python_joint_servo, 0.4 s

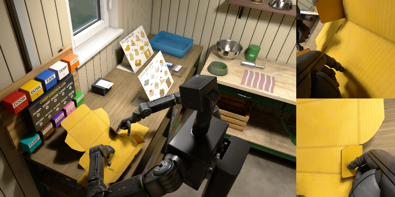R joints 61 50 -85 100 69 -29 76, 525 -89 76, -16 75 -64, 96 -4 -29, 61, tips 12 -11 103, 13 88 104, 5 37 63, -9 34 56, -18 33 50. L joints 50 37 -70 90 80 -50 -52, 503 72 12, 19 -1 -98, -2 100 -1, 58, tips 11 9 103, 13 -85 105, 5 -37 63, -9 -34 56, -18 -33 50. Torso joints 795. Base. Camera -116 712 1210, 39 -66 -64, -83 -55 6
right.servo_j([1.062, 0.873, -1.489, 1.739, 1.208, -0.511, 1.328])
right.gripper.move(0.061)
right.move_thumb(0.012, -0.011, 0.103)
right.move_index(0.013, 0.088, 0.104)
right.move_middle(0.005, 0.037, 0.063)
right.move_ring(-0.009, 0.034, 0.056)
right.move_little(-0.018, 0.033, 0.050)
left.servo_j([0.866, 0.648, -1.229, 1.578, 1.389, -0.867, -0.902])
left.gripper.move(0.058)
left.move_thumb(0.011, 0.009, 0.103)
left.move_index(0.013, -0.085, 0.105)
left.move_middle(0.005, -0.037, 0.063)
left.move_ring(-0.009, -0.034, 0.056)
left.move_little(-0.018, -0.033, 0.050)
torso.move(0.795)
base.move(0.000, 0.000, 0.000)

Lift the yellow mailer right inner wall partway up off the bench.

right.servo_j([1.057, 0.925, -1.413, 1.566, 1.869, -0.644, 0.662])
right.move_index(0.013, 0.089, 0.104)
right.move_middle(0.005, 0.036, 0.063)
right.move_ring(-0.009, 0.034, 0.055)
left.servo_j([0.857, 0.641, -1.236, 1.556, 1.389, -0.863, -0.912])
left.gripper.move(0.043)
left.move_thumb(0.016, 0.006, 0.103)
left.move_index(0.015, -0.075, 0.107)
left.move_ring(-0.009, -0.033, 0.056)
left.move_little(-0.017, -0.033, 0.050)
